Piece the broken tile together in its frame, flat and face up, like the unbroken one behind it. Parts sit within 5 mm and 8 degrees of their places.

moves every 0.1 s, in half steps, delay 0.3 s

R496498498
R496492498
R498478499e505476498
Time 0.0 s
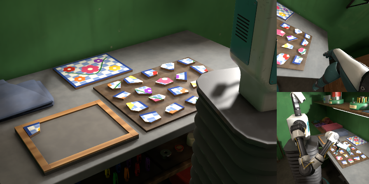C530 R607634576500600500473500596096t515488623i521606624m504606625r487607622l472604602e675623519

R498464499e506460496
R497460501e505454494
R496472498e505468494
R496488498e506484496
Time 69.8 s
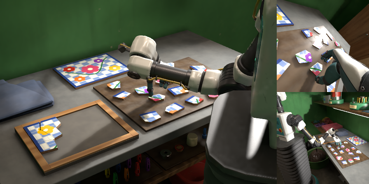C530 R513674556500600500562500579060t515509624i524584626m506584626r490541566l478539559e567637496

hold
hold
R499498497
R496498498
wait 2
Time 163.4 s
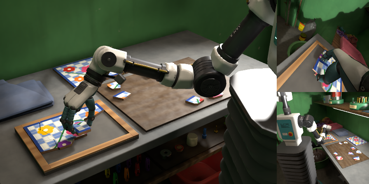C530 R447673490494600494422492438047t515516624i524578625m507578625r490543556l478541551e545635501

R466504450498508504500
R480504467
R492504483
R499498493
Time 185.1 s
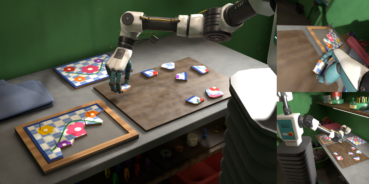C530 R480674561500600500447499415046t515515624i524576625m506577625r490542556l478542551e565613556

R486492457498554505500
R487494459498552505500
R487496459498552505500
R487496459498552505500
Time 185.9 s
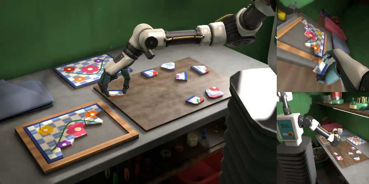C530 R474671543492600498403492479046t515515624i524576625m506577625r490542556l478542551e581623550

R483500455502562505500
R482502452502564505500
R484504453504562506500
R485506456505556504500
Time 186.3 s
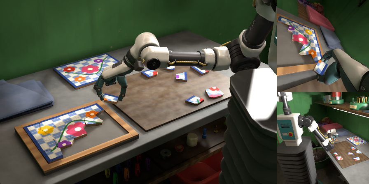C530 R471671536489599501402489517046t515515624i524576625m506577625r490542556l478542551e579639527

R487508461504548502500
R491508472504534502500
R495508482502522501500
R499504493502512501500
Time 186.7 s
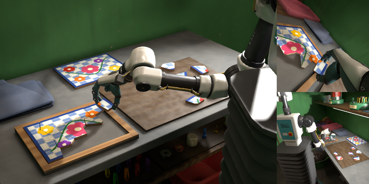C530 R467673527487599508418485555046t515515624i524576625m506577625r490542556l478542551e572645502

hold
hold
R503502497
R504508495502498501500
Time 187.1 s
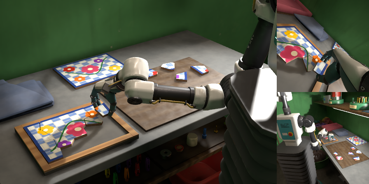C530 R466675524487599511427483566046t515515624i524576625m506577625r490542556l478542551e569645497

R504516495
R503516497
R501512498
R501508498
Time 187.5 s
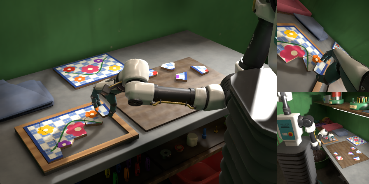C530 R467677524487598512427482566046t515515624i524576625m506577625r490542556l478542551e571645497

hold
R500498500
hold
R498498499
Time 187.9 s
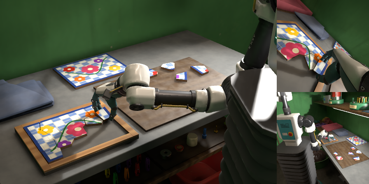C530 R467679524487598512427483566046t515515624i524576625m506577625r490542556l478542551e571645497

R498498499t499509499m501495499r500501500
hold
hold
hold
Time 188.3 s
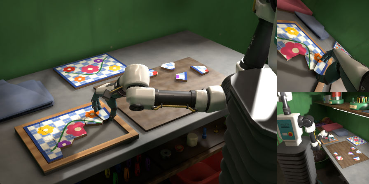C530 R467679524487598512427483566046t515515624i524576625m506577625r490542556l478542551e571645497

Rt500504500i499498500m500498500
R501498498t501500500i500501500m499500500
Rt500498500i500502500m500502500
Rt500496500i500504500m500504500
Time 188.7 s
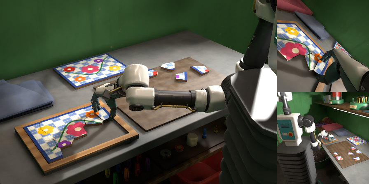C530 R466679524487598512427483566047t514515624i524576625m507578625r490543556l478542551e570645497

Ri500504500
hold
Rt500496500
hold
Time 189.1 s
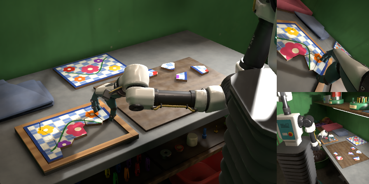C530 R466679524487598512427483566052t514513624i524580625m507581626r490543556l478542551e570645497

Rt500496500
hold
R503496499t501496500
R503494499
R501486498
R499474497t500501500i500501500r500499502l500499501
R498464499495500496500t500502500r500500504l500498505
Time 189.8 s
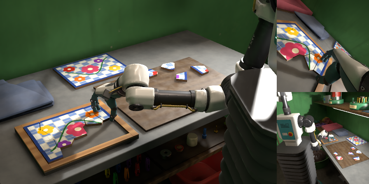C530 R467679524487599511427483566057t514510624i524581625m507582626r490543556l478542551e571645497

R497460501487500485500t500503500r500499504l500499504
R497466501486500483500m499501500l501498504
R500482500491500490500r500497504l501499504
Rr500498504l501499504
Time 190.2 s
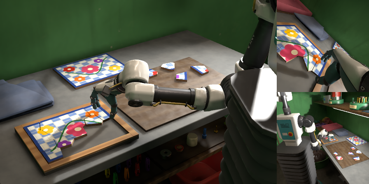C530 R466674524489599509426486566057t515510624i524582625m507582626r490542559l478540554e567644499

R501496498r500499505
Rr500500502
Rr500500502 B499500499
B491502489
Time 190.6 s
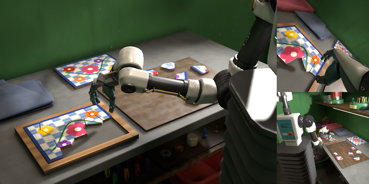C530 R466671524496600503426495567056t515511624i524582625m506583626r490540564l479539559e565644500

B476505473
B463508459
B458509454
B461508458
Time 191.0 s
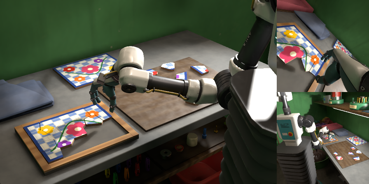C530 R469672527497600504427495568056t515511624i524582625m506583626r490540566l479539559e571644500

B474505472
B490502488
hold
hold
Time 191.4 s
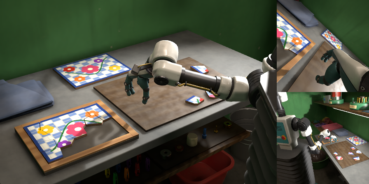C530 R503670539495600504437494577056t515511624i524582625m506583626r490540566l479539559e594644500

hold
hold
hold
hold
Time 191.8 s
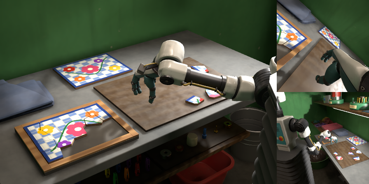C530 R499672540497600504437495578056t515511624i524582625m506583626r490540566l479539559e593644500

hold
hold
hold
R512494503500484500500t500498500i500502500m500502500
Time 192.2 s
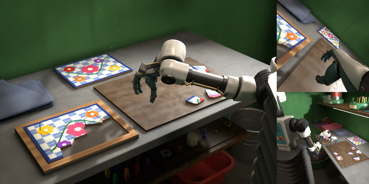C530 R501671540496600504437494578056t515511624i524582625m506583626r490540566l479539559e594644500

R529488509500466500500t500492500i500509500m500508500
R545488516498446499500
R553490519498434499500
R556492521500426500500
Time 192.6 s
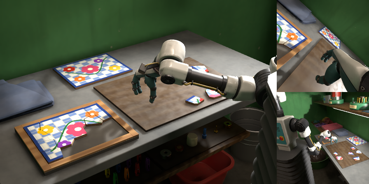C530 R502671541496600504432495573058t515510624i524583625m506584626r490540566l479539559e599644505

R555494520500426500500
R555496518499424497500
R554496517497426497500
R552496516499430497500
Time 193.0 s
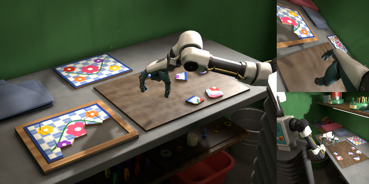C530 R514669546495600502404495527072t515504624i524591625m506590626r490540566l479539559e619636531

R547498517498434499500
R544498515498440499500
R539498515498446499500
R535498515499452497500
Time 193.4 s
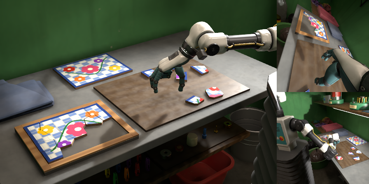C530 R524669549497600500402497482072t515504624i524591625m506590626r490540566l479539559e629609558

R531498514501456498500
R532498512501456498500
R534498513501452498500
R542498514498444499500
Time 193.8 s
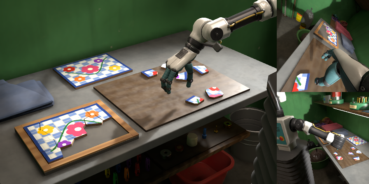C530 R532670552498600499415498447072t515504624i524591625m506590626r490540566l479539559e624586569

R548498515498436499500
R552500516501430498500
R555502518501426498500
R557502519501426498500
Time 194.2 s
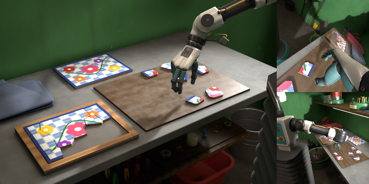C530 R540670556499600498440498420072t515504624i524591625m506590626r490540566l479539559e621583570

R555504518501426498500
R555504518503426499500
R555506518503428499500
R550506516503436497500
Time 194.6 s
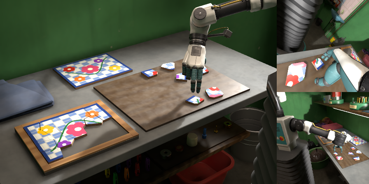C530 R551671560499600499489499401072t515504624i524591625m506590626r490540566l479539559e621592568

R541508512502446496500
R529508509501462498500
R520506504501476498500
R510502502503488499500
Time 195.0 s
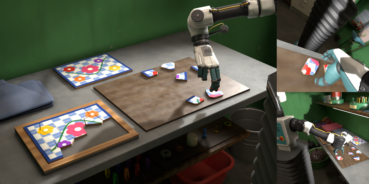C530 R563673565500600500541500409072t515504624i524591625m506590626r490540566l479539559e621598565

hold
R499498497500500500500
hold
hold
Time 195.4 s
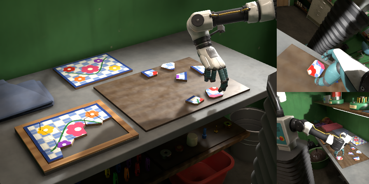C530 R565674566500600500551500414072t515504624i524591625m506590626r490540566l479539559e621600564

R502518496
R503538497
R502538496
R501524498
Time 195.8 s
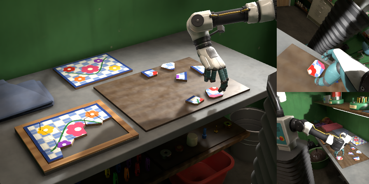C530 R565675566500600500551500414072t515504624i524591625m506590626r490540566l479539559e621602563

R499510497
hold
R501498498
hold
